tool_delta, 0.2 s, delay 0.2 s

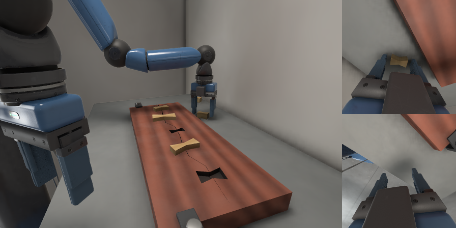R -158 165 193, 0 100 0, 90 0 -43, 69. L 127 241 677, 0 100 0, -88 0 47, 66. Base. Camera 228, -1 34 94, 100 3 0

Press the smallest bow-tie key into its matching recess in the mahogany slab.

R500500500 L500500500500500500460 B500500500
